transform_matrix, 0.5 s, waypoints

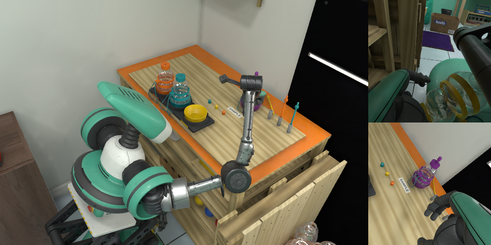R 594 -164 1085, 0 1 -100, 87 50 1, 40, tips 15 20 125, 24 74 126, 6 74 125, -10 40 66, -22 39 59. L 230 23 317, -66 -23 -71, -32 95 -1, 96, tips 15 10 123, 24 -104 125, 6 -104 125, -10 -40 66, -21 -39 59. Base. Camera -162 -789 1848, 44 61 -66, 82 -57 2
right matrix: -0.502 0.865 0.004 0.594 0.865 0.502 0.007 -0.164 0.004 0.007 -1.000 1.085; gripper: 0.040; thumb: 0.015 0.020 0.125; index: 0.024 0.074 0.126; middle: 0.006 0.074 0.125; ring: -0.010 0.040 0.066; little: -0.022 0.039 0.059
left matrix: -0.676 -0.319 -0.664 0.230 -0.219 0.948 -0.233 0.023 0.703 -0.012 -0.711 0.317; gripper: 0.096; thumb: 0.015 0.010 0.123; index: 0.024 -0.104 0.125; middle: 0.006 -0.104 0.125; ring: -0.010 -0.040 0.066; little: -0.021 -0.039 0.059
base: 0.000 0.000 0.000

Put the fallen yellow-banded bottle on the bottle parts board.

right matrix: -0.502 0.865 0.004 0.594 0.865 0.502 0.007 -0.164 0.003 0.007 -1.000 1.085; gripper: 0.039; middle: 0.006 0.074 0.126; ring: -0.010 0.040 0.065; little: -0.022 0.039 0.060
left matrix: -0.670 -0.323 -0.669 0.211 -0.222 0.946 -0.234 0.015 0.709 -0.008 -0.705 0.298; index: 0.024 -0.104 0.124; middle: 0.006 -0.105 0.125; little: -0.021 -0.039 0.058
